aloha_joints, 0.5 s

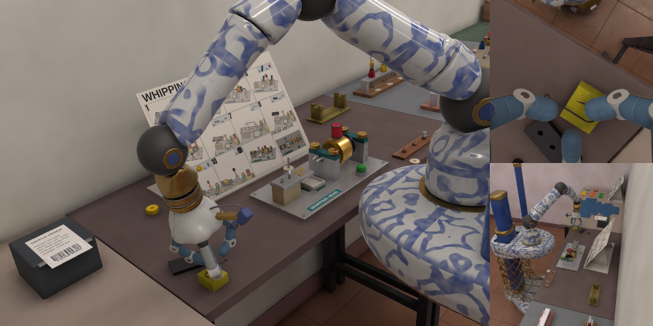R joints -44 47 24 90 -27 63 -10, 317 389 36, 0 -25 -97, 3 97 -25, 27, tips 0 -22 132, 19 11 133, -18 11 132. Torso joints 501. Base. Camera -265 811 581, 67 -59 -45, -69 -71 -9
[-0.766, 0.817, 0.422, 1.563, -0.471, 1.096, -0.166, 0.19, 0.000, -0.022, 0.132, 0.019, 0.011, 0.133, -0.018, 0.011, 0.132, 0.501, 0.000, 0.000, 0.000]

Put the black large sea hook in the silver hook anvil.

[-0.774, 0.841, 0.415, 1.567, -0.488, 1.071, -0.170, 0.19, 0.000, -0.022, 0.132, 0.019, 0.011, 0.132, -0.019, 0.012, 0.132, 0.501, 0.000, 0.000, 0.000]
